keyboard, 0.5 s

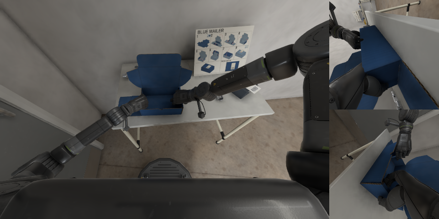R 90 546 403, 5 89 46, -100 5 2, 24, tips 15 28 123, 24 69 125, 6 66 124, -10 41 63, -22 40 56. L -140 541 427, -13 43 89, -99 -2 -13, 0, tips 14 -40 124, 17 -52 125, 7 -45 62, -10 -43 56, -22 -41 51. Base. Head 0 55. Camera 588, 0 84 54, 100 0 0

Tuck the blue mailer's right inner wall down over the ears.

R> d3 r1 i1 j1 x21 thumb 1 7 -1 index -1 -4 -1 middle -1 -5 -1 ring -1 0 -1
